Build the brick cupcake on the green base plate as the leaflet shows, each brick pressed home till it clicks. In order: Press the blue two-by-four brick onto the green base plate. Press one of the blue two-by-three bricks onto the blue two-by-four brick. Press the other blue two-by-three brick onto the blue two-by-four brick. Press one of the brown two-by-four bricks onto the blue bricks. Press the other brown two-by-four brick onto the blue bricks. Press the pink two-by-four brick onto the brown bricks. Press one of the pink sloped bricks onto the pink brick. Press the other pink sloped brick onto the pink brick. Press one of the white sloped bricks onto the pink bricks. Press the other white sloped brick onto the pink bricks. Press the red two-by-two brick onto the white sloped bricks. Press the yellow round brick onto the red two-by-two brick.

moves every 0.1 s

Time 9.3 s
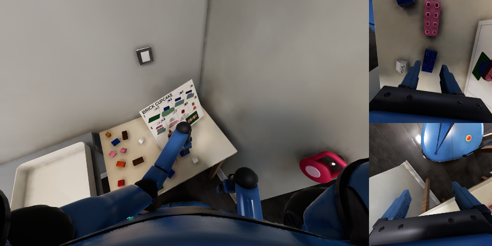C555 R553686284500600500400500495094e552642205 L499704346500600499450500587046e462646276

L504508499
hold
hold
L499505499501500500500
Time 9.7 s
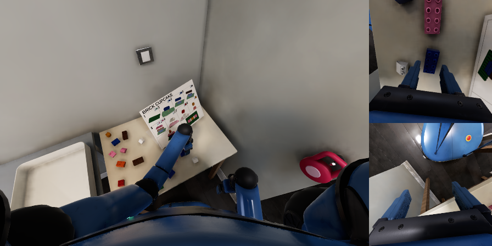C555 R553686284500600500400500495094e553642205 L501707345500600499453501588046e463646276

L498511499
L498515499
L499515500
L499513500
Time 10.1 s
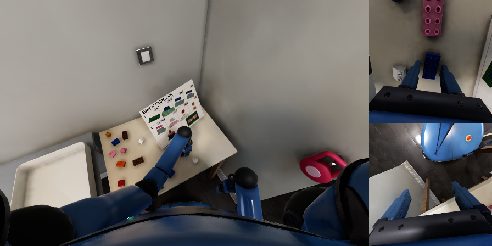C555 R553686284500600500400500495094e553642205 L500713345500600500453500588046e462646275

L500509500
hold
L500501500
hold
hold
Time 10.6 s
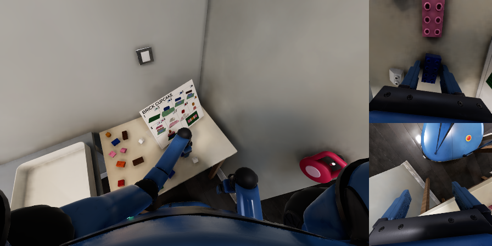C555 R553686284500600500400500495094e552642205 L500715345500600500453500588046e462646275

L500499500500500500460
L500499500500500500460
L500500500500500500460
hold
L500500500500500500460
L500499500500500500490
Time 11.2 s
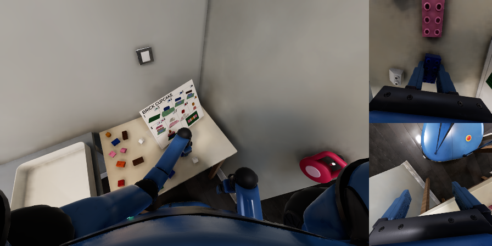C555 R553686284500600500400500495094e552642205 L500715345500600500453500588030e462646275

L500497500500500500490
L500488499500500500490
L498478497
L485475485
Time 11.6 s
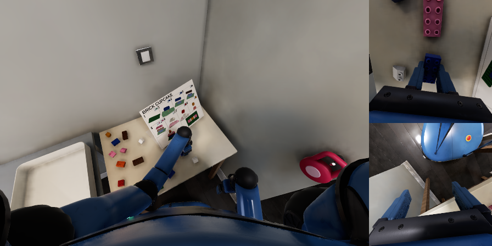C555 R553686284500600500400500495094e552642205 L500710345500600500453500588030e462647274

L471477472
L462486463
L458494458
L457498457
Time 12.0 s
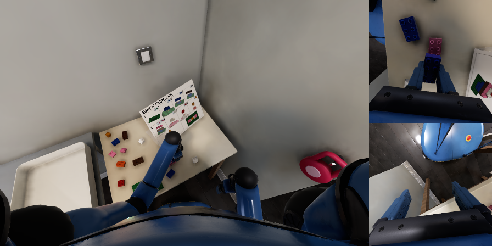C555 R553686284500600500400500495094e552642205 L487703333501600501453500588030e452652257

R500500500 L457499458
L457500458
L458501458
L458501458
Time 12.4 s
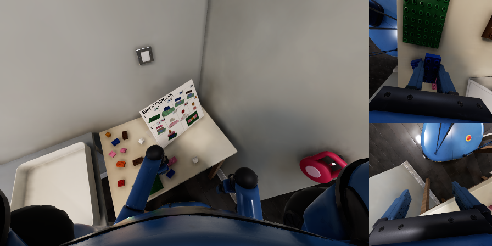C555 R553687284500600500400500495094e552642205 L469703314501600500453500588030e443653236

L458502458
L461506462
L467510467
L478513478
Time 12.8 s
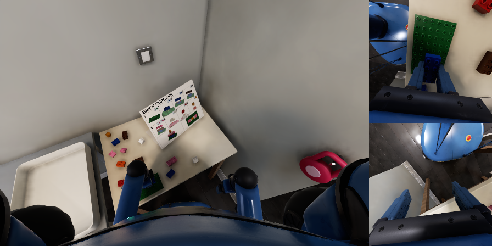C555 R553686284500600500400500495094e553642205 L450705296501600500453500588030e443649216

L488514488
L495509495
hold
hold
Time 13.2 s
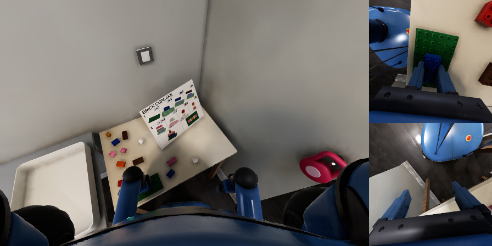C555 R553687284500600500400500495094e552642205 L447709292500600500453500588030e445648213

L500500500
L500501500
L501503502
L502505504
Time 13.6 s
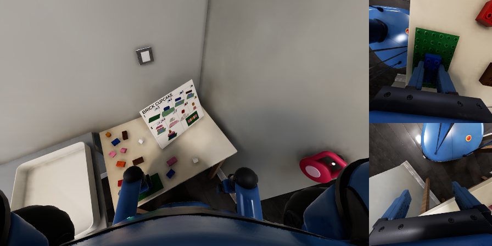C555 R553687284500600500400500495094e553642205 L447710293500600500453500588030e444648213

R500500500 L501505503500501500500
L500504501
L500504500
L500504500
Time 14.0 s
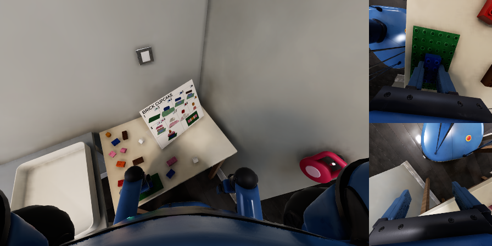C555 R553687284500600500400500495094e553642205 L447712294500600500454500589030e444649214

L500504500
L500505500
L500506500
L500507500
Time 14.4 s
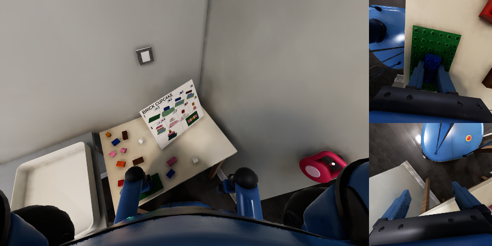C555 R553687284500600500400500495094e552642205 L447713294500600500454500589030e444649214

L500511500
L500513500
L500511500
L500510499
L500506499
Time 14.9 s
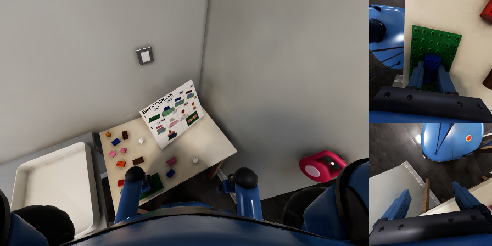C555 R553687284500600500400500495094e552642206 L447714295500600500454499589030e444649215

L500502499
L500501500
hold
hold
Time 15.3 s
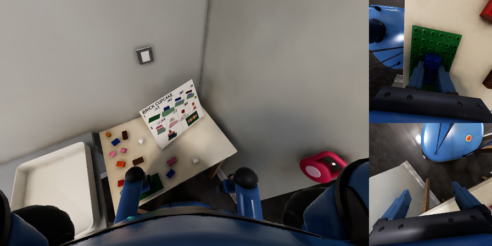C555 R553686284500600500400500495094e553642205 L447714294500600500454500589030e444649214

L500500500500500500500
hold
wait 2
L500500500500500500516
hold
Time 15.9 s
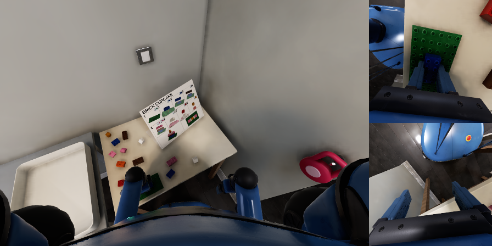C555 R553686284500600500400500495094e553642205 L447714294500600500454500589030e444649214

hold
hold
hold
hold
L500499500
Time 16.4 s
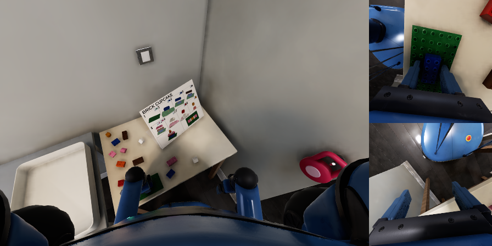C555 R553687284500600500400500495094e553642205 L447714294500600500454500589046e444649214

L500490499
L499479500
L489476511499498500500
L476478526499496500500
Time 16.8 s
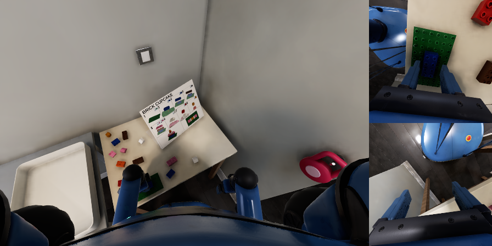C555 R553687284500600500400500495094e553642205 L445706296500600500453500588046e445649216

L467485536500495500500
L463494540500494500500
L462498541500494500500
L462500540500495501500
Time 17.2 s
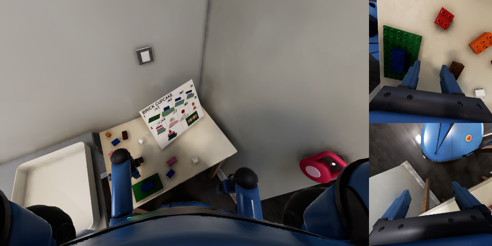C555 R553687284500600500400500495094e552642205 L430702312501600500446500584046e447653235

L462500540500495501500
L463500540500494500500
L463500540500494500500
L463501540500495501500
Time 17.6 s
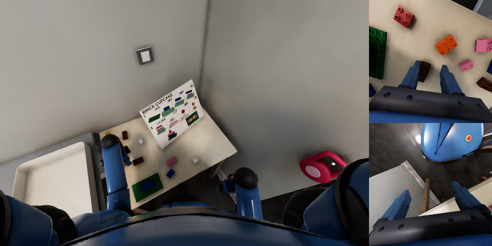C555 R553687284500600500400500495094e552642205 L416703328501600500440501580046e441653256

L463501540500495501500
L463500540501495501500
L462500540501494501500
L463501540500494500500
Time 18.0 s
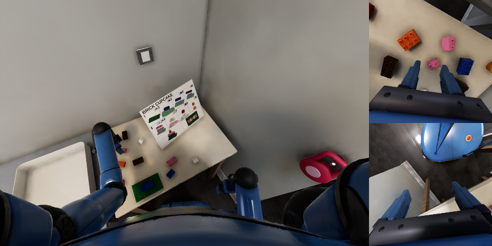C555 R553687284500600500400500495094e552642205 L397703347500600500433500574046e431647275

L465503538500495500500
L468506535501495501500
L476510526
L486512516501498501500
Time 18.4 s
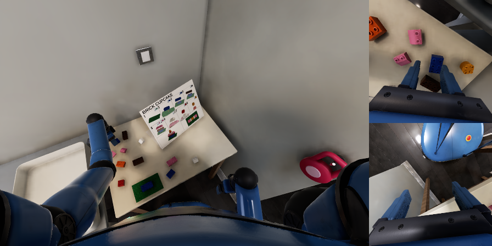C555 R553687283500600500400500495094e553642205 L383706362500600500428501569046e420635292

L494508507
hold
L500500500
hold
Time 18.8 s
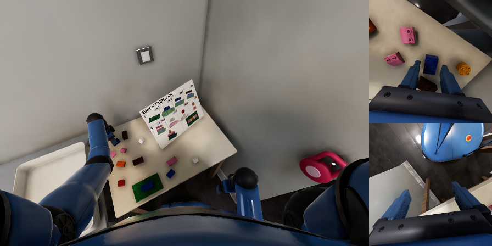C555 R553687284500600500400500495094e552642205 L382708364500600500427500569046e418633295

L500501500
L501505501
L502509502
L502512503
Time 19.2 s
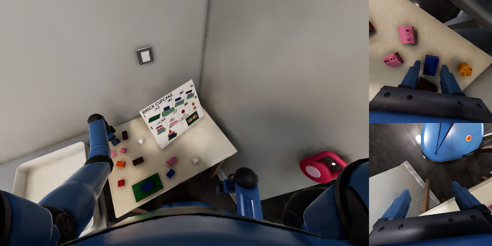C555 R553687284500600500400500495094e553642205 L382710364500600500427500569046e418633295

L501514502
L501513500
L500509500
L500505500
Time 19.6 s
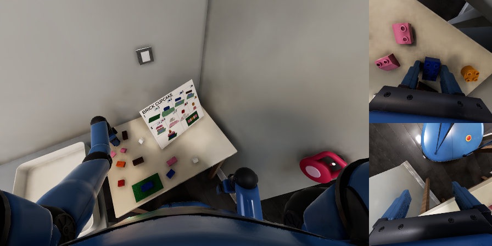C555 R553687284500600500400500495094e553642205 L382716365500600500427500569046e417630298

hold
hold
L500499500500500500460
L500499500500500500460
L500500500500500500460
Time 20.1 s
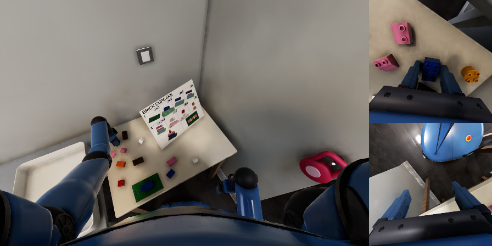C555 R553687284500600500400500495094e553642205 L382716365500600500427500569046e417630298

hold
L500500500500500500462
L500499500
hold
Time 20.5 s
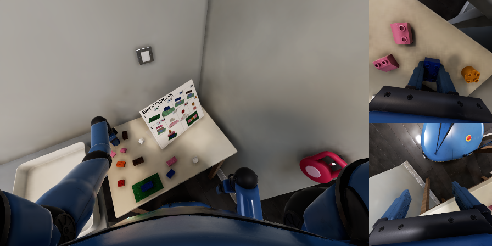C555 R553687284500600500400500495094e553642205 L382716365500600500427500569031e417630298

hold
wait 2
R500498500 L500498500
R500492500e500493500 L500492500e499492500
R500485500e500484500 L500485499e499483501
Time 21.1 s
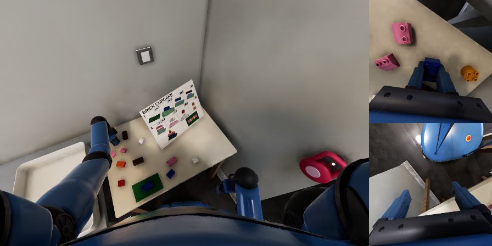C555 R553686284500600500400500495094e553642205 L382716365500600500427500569031e417630298

R500481500e500479500 L500480499e499478501
R500482499e500482500 L500482499e499481501
R500488499e500488500 L500488500e499488501
R500496500
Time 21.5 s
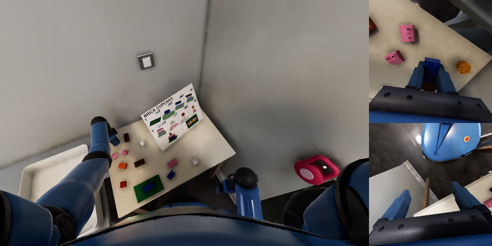C555 R553687284500600500400500495094e553642205 L382716365500600500427500569031e417630298

hold
hold
hold
hold
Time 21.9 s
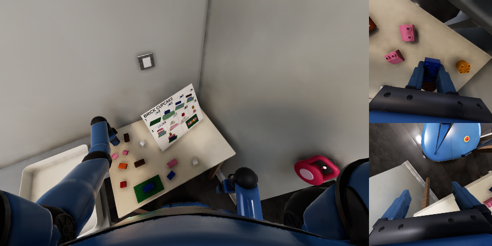C555 R553687284500600500400500495094e553642205 L382716365500600500427500569031e417630298

L506492494500501500500
L514484487500502500500
L525485476500504499500
L535490466500505499500
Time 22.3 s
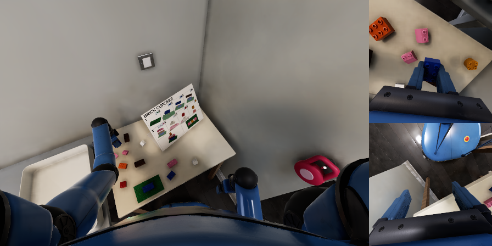C555 R553687284500600500400500495094e553642205 L390711357500600501430500572031e423639288

L541495460499506500500
L543498458499506500500
L545500458500506499500
L545500457500506499500
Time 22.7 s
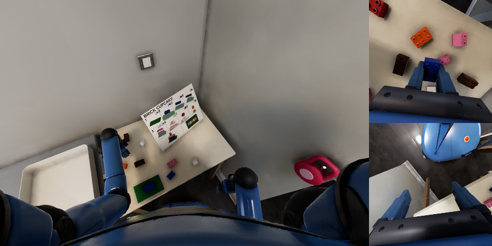C555 R553687284500600500400500495094e553642205 L409710339500600501437499578031e436650267

L544500457499505500500
L545501457499505500500
L545501457500506499500
L545500457500506499500
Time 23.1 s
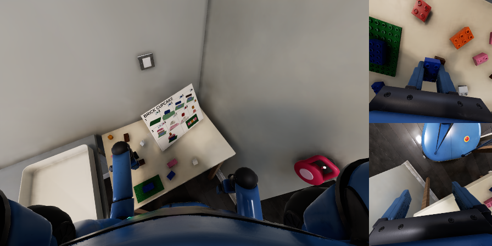C555 R553687284500600500400500495094e553642205 L428710320500600500443499582031e445654245

L545500457499506499500
L544501457499506499500
L541504460500506499500
L537507464500505499500
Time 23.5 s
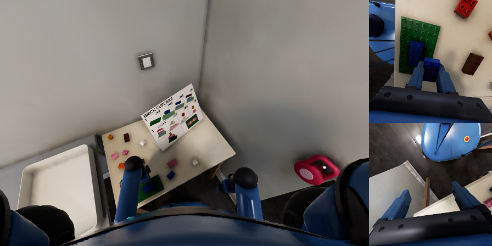C555 R553687284500600500400500495094e553642205 L444710305500600500450500587031e446652225

L527510474500503499500
L516512485500502499500
L508509493
L503504498
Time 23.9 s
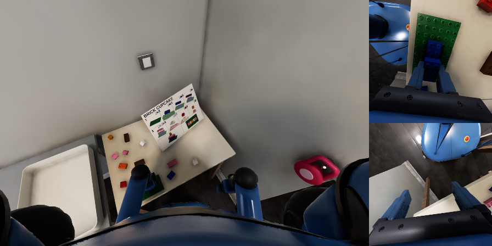C555 R553687284500600500400500495094e553642205 L453715297501600500453500588031e442650218

hold
hold
L500501500500501500500
L499503500
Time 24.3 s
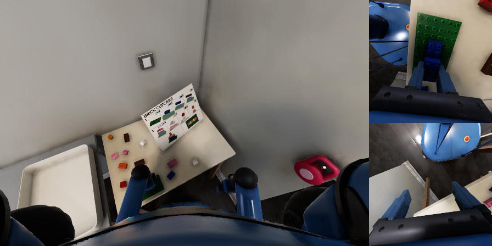C555 R553687284500600500400500495094e553642205 L453715297501600500454500589031e442650218

L499505500500501501500
L500505500
L500504500
L500504500
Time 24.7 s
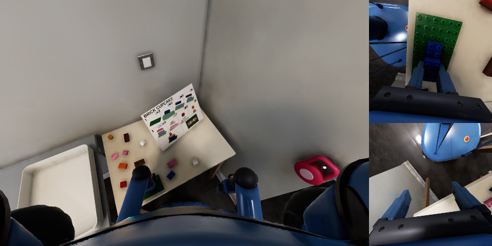C555 R553687284500600500400500495094e553642205 L453718296500600500454500589031e442650218

L500504500
L500506500
L500508500
L500510500
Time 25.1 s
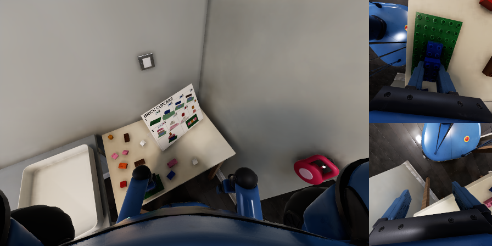C555 R553687284500600500400500495094e552642206 L452718297499600501454499589031e441650219

L500511500
L500510500
L500507500
L500501500
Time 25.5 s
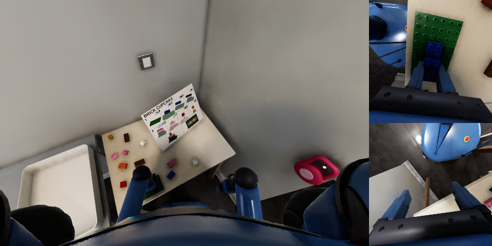C555 R553687284500600500400500495094e553642205 L453719297500600500454500589031e442650218

L500500500
hold
hold
L500500500500500500515
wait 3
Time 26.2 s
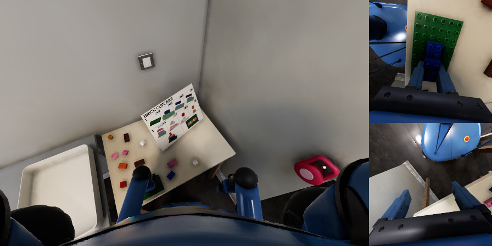C555 R553686284500600500400500495094e553642205 L453719296500600500454500589036e442650218

hold
hold
L500493500
L500482500
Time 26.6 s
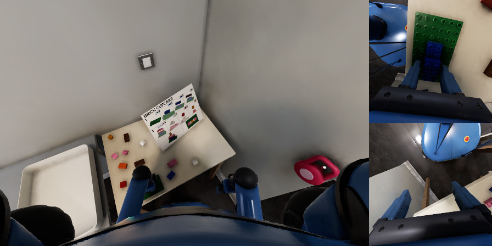C555 R553687284500600500400500495094e553642205 L453718296500600500454500589046e442650218

L508477504500496500500
L522479511500489500500
L534487518500485500500
L540498521499483499500
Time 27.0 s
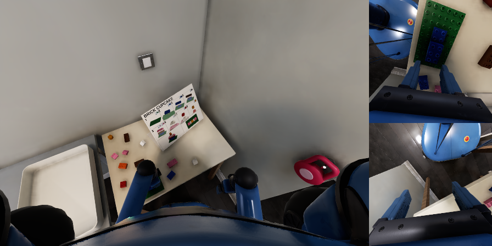C555 R553686284500600500400500495094e553642205 L461709301499600501442499582046e440651224

L540507521499483499500
L537513520500483500500
L529515515500486500500
L517515509500492499500
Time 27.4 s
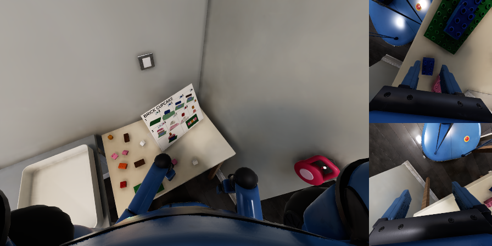C555 R553687284500600500400500495094e553642205 L477714309499600500424500566046e442653237

L508511504500496499500
L503505501
hold
hold
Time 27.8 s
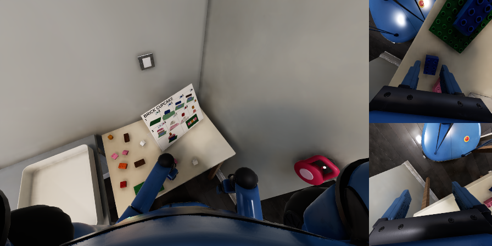C555 R553687284500600500400500495094e553642205 L479717310500600500422500563046e443654239

L501505502
L502511504
L501514503
L500514501
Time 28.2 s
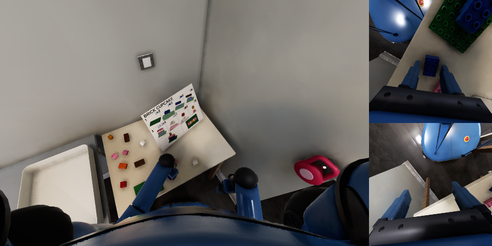C555 R553687284500600500400500495094e553642205 L479721311500600500422500563046e444654240

L500512500
L500508500501499500500
L500504500
L500501500500500500500
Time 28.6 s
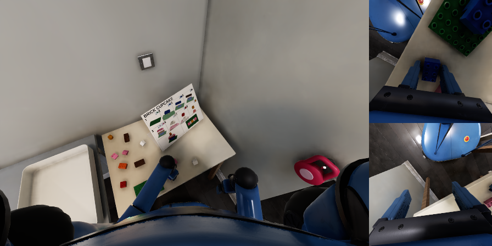C555 R553687284500600500400500495094e553642205 L479725311500600500422500562046e444654241

hold
hold
L500500500500500500460
L500500500500500500460
L500500500500500500460
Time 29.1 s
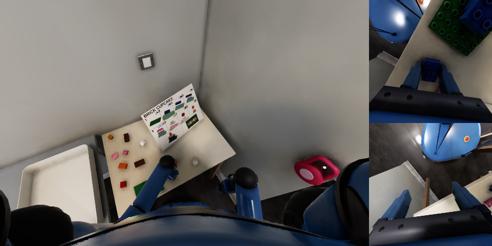C555 R553687284500600500400500495094e553642205 L479725311500600500422500562034e444654241

L500499500500500500460
hold
L500500500
L500498500
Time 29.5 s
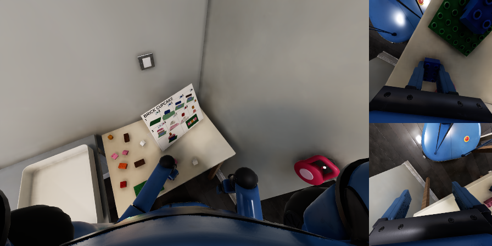C555 R553687284500600500400500495094e553642205 L479725311500600500422500562031e444654241

L500488500
L498476499500501500500
L488468493500505500500
L475466486500510500500
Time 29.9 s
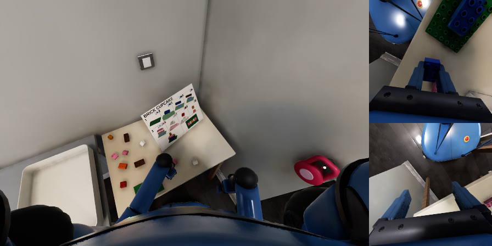C555 R553687284500600500400500495094e552642205 L476714309500600500425500567030e442653238

L464473480500513500500
L457482476500513500500
L453490474500513501500
L452495474499514501500
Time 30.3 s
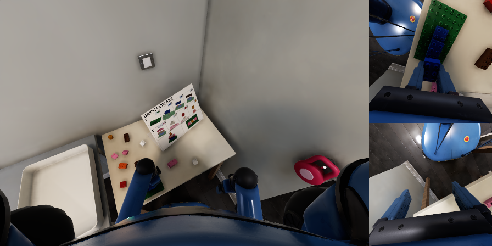C555 R553687284500600500400500495094e553642205 L457706299501600500440500580030e440651223

L455500476499513501500
L460504478500511501500
L472509484500508501500
L484513491500505501500
